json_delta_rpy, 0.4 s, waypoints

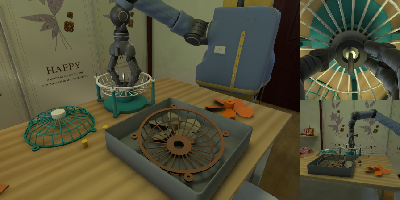R 715 -300 108, 0 -1 -100, -25 97 -1, 42, tips 0 -33 177, 15 30 178, -15 33 178. Base. Camera 1295 236 384, -75 -51 -43, -56 83 -1

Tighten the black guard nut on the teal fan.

{"arm": {"position": {"x": 2.0, "y": 2.5, "z": 1.1}, "rotation": {"roll": 0.2, "pitch": -0.1, "yaw": -44.8}, "grip": 0.18, "thumb": {"thumb_x": 0.0, "thumb_y": 15.0, "thumb_z": -4.7}, "index": {"index_x": 0.0, "index_y": -8.4, "index_z": -2.0}, "middle": {"middle_x": 0.0, "middle_y": -11.4, "middle_z": -2.7}}}
